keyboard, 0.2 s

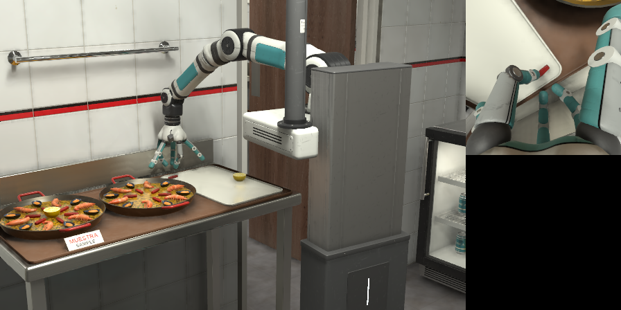R -231 638 2278, -4 100 -2, -61 0 79, 32, tips 0 -24 147, 111 -36 131, 14 20 147, -14 20 146, -112 -36 129. Base. Camera 705, 0 26 97, 100 0 0

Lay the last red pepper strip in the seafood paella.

> d1 f16 e1
